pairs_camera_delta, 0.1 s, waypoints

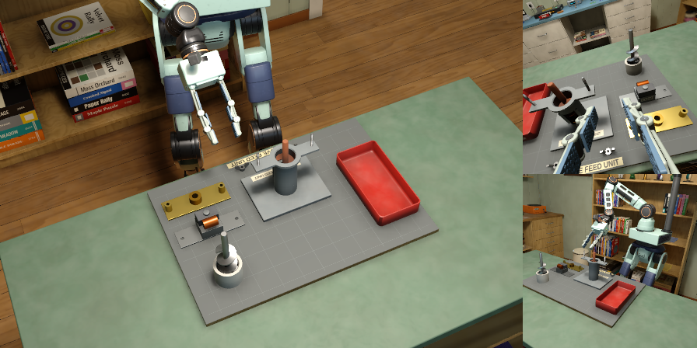R -87 -98 1670, 35 93 -6, -91 33 -24, 45. Base. Camera 1388, -3 -64 -77

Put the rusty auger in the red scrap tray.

position x=+23 y=-17 z=-8 rotation rx=+0.5 ry=-0.2 rz=+0.2 | base forward=+0 left=+0 turn_left=+0.0
